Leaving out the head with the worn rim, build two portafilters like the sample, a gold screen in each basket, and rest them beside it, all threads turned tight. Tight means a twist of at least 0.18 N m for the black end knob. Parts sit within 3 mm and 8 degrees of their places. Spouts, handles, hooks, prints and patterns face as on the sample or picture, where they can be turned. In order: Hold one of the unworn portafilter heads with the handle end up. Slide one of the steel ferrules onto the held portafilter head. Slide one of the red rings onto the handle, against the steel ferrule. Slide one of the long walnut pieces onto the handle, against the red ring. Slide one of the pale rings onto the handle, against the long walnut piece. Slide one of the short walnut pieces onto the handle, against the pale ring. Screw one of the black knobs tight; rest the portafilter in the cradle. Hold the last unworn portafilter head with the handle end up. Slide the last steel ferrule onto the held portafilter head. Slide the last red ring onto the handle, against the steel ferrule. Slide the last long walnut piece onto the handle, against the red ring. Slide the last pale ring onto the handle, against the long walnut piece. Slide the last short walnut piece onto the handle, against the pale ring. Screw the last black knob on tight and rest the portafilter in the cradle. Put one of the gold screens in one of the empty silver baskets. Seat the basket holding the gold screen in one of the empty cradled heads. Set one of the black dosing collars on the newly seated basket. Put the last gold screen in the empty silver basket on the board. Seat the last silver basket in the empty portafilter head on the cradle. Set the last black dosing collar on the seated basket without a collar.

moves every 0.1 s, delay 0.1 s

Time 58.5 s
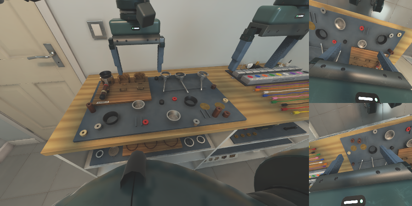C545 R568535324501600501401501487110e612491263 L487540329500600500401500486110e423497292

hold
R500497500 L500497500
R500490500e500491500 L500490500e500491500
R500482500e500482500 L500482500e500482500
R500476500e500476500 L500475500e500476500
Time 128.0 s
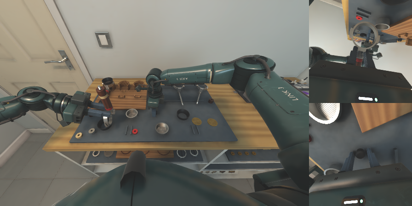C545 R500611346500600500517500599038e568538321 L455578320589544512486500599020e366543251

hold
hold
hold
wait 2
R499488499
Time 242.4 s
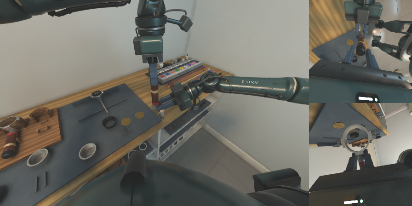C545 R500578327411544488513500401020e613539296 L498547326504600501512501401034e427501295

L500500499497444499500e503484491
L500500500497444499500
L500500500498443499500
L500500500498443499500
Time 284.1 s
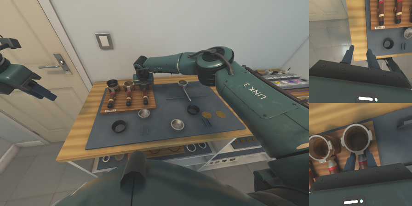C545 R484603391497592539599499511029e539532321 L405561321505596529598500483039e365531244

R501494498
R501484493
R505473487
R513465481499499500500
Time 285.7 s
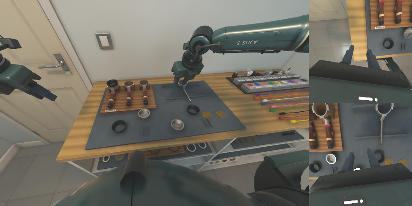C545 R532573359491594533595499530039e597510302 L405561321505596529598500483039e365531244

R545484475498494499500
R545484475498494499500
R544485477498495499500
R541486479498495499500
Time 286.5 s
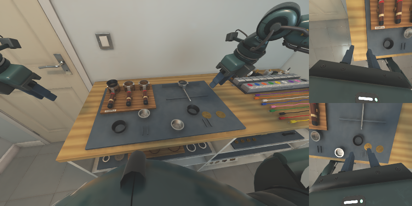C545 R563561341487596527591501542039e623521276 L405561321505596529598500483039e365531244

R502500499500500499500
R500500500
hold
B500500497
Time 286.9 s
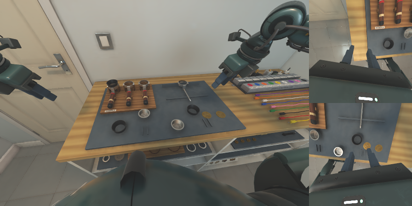C545 R564561341488596527591500542039e624522275 L405561321505596529598500483039e365531244

B501498487
B501496472
B502494456
B502493444
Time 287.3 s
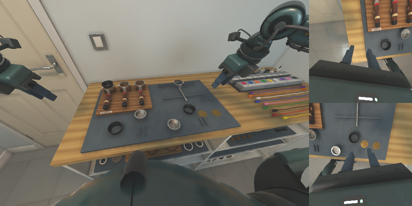C545 R564561341488596527591500542039e623522277 L405561321505596529598500483039e364531242

B503491435
B503490429
B503490425
B503491425
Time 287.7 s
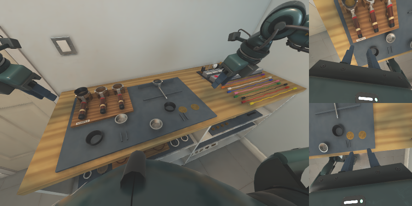C545 R564561341488596527591500542039e622522278 L405561321505596529598500483039e364531240

B503491429
B503491436
B503493446
B502495458
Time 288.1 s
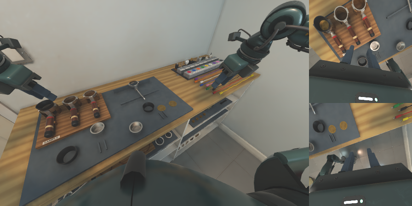C545 R564561341488596527591500542039e622522277 L405561321505596529598500483039e364531241

B501497472
B500498487
hold
hold
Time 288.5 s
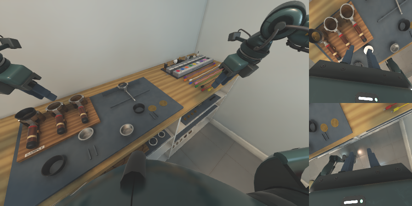C545 R564561341487596527591500542039e623522275 L405561321505596529598500483039e365531244

hold
hold
hold
L511505504499501500523
L524510509498503501500
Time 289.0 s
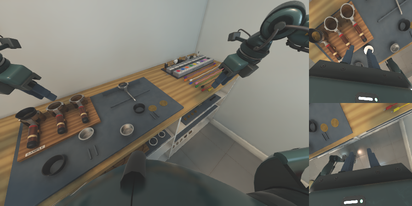C545 R564561341488596527591500542039e624522275 L405561321505596529598500483039e365531244

L538516515497505502500
L546519517496506502500
L549521518495506501500
L549521519495506501500e523496547
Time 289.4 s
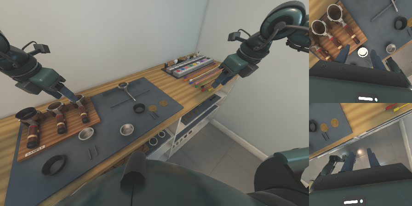C545 R564561341488596527591500542039e624522275 L419567326505597525597501476062e369529257

L549521519496506501500e527496546
L549521519496506502500e530497544
L549521519496506501500
L549521519496506501500
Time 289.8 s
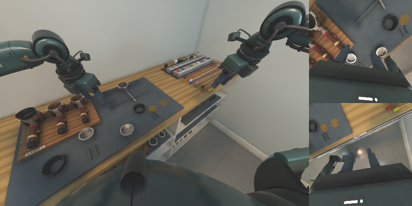C545 R564561341488596527591500542039e624522275 L440575334504598518595502468062e380528277

L549520518496506501500
L549520518496506502500
L549520518496506502500
L549521519496506501500
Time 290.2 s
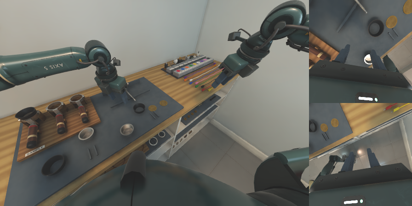C545 R564561341488596527591500542039e624522275 L460584342503599511592502460062e397530293

L549521519496507501500
L548520518496507501500
L546519517497506501500
L541518516497505501500
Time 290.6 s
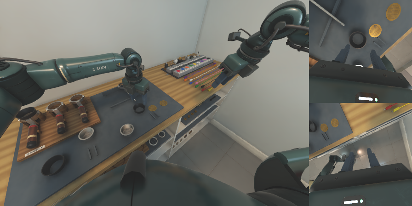C545 R564561341488596527591500542039e624522275 L481593349501600504587501451062e419535304

L532513513498504501500
L522509509499503501500
L510504505
hold
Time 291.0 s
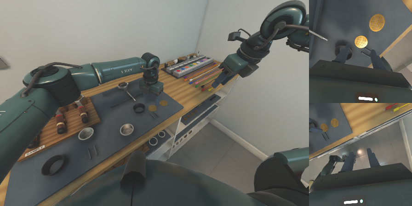C545 R564561341488596527591500542039e623522275 L495599355500600500584500446062e437539307

L499500501
hold
L500501500
L499509500
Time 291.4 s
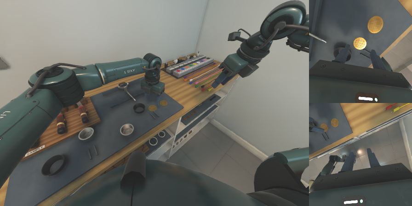C545 R564561341488596527591500542039e623522275 L496599355500600500584500446062e438539307

L498518501
L498521501499500499500
L499519501
L499517500
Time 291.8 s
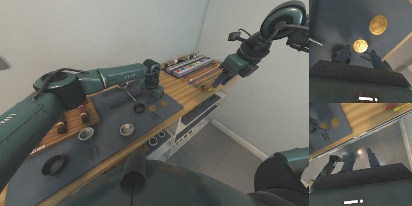C545 R564561341488596527591500542039e624522275 L495606355500600499584499446062e438542307

L500514500
L500508500
hold
hold
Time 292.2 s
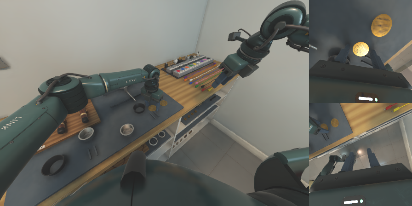C545 R564561341488596527591500542039e624522275 L495611355500600500584499446062e439545307

hold
L500501500
L500502500
L500503500
L500503500
L500503500
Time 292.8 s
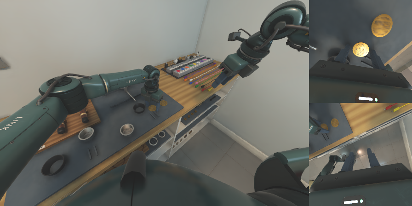C545 R564561341488596527591500542039e624522275 L495611355501600500584499446062e439546307

L500500500
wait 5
L500500500500500500460
L500500500500500500460
L500500500500500500460
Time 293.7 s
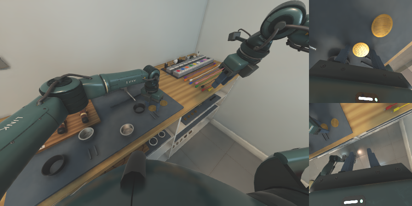C545 R564561341488596527591500542039e624522275 L495612355500600500584499446057e439546307

L500500500500500500490
L500500500500500500490
L500500500500500500490
L500500500500500500490
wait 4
L500487499
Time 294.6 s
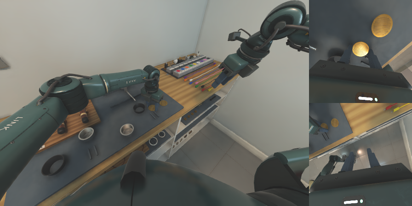C545 R564561341488596527591500542039e624522275 L495612355500600500584499446046e439546307

L498474497
L493463490
L486462480
L477472468
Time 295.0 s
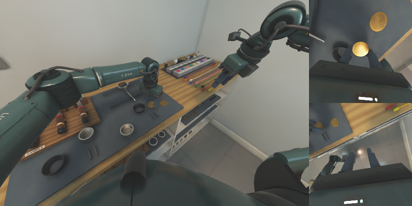C545 R564561341488596527591500542039e623522275 L493600353501600500584500446046e435541307

L471487459
L468499455
L468503454500500501500
L467504454
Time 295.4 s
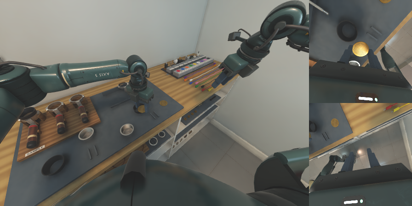C545 R564561341488596526591500542039e624522275 L483595338501600500584499446046e416536303

L468504454
L469505456
L472504461
L479503470
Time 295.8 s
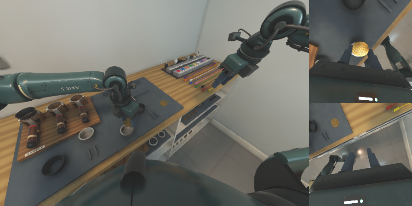C545 R564561341488596526591500542039e624522275 L468597318500600501584500446046e399536295

L486502479
L493502489
hold
hold
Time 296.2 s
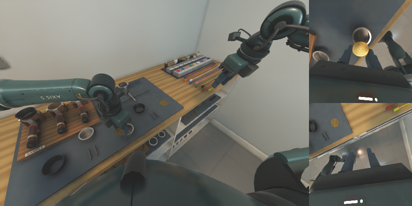C545 R564561341488596527591500542039e624522275 L463597310500600501584500446046e391536289

hold
L504506508
L507512515
L507515515
L505514510500500500500
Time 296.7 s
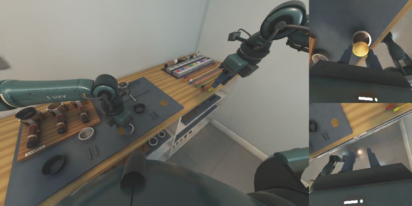C545 R564561341488596527591500542039e624522275 L465600313500600500584500446046e393538291

L503511505
L501508502500500500527
hold
hold
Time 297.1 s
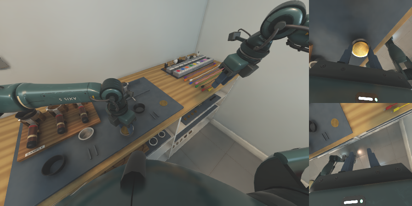C545 R564561341488596527591500542039e624522275 L466605316500600500584500446047e395540293

hold
L500500500
hold
hold
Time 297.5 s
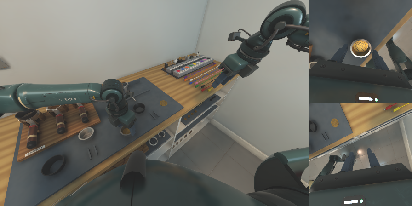C545 R564561341488596527591500542039e624522275 L466605316500600500584500446073e395540293

hold
L501502501
L501504501500500500460
L501504501500500500460
L500502500500500500460
L500500500500500500460
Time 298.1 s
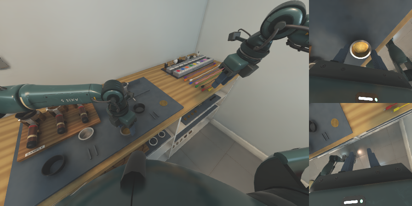C545 R564561341488596527591500542039e624522275 L466606316500600500584500446062e396541293

L500500500500500500490
L500500500500500500490
L500500500500500500490
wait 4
L498488501
L493477503
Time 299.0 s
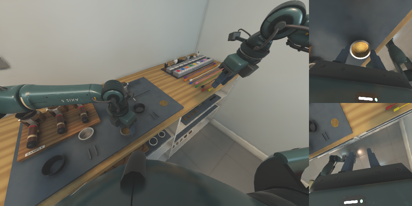C545 R564561341488596527591500542039e624522275 L466606316500600500584500446060e396541293

L479473511500501500500e486482489
L464477518500502500500
L454481522500503500500
L452484523500503500500
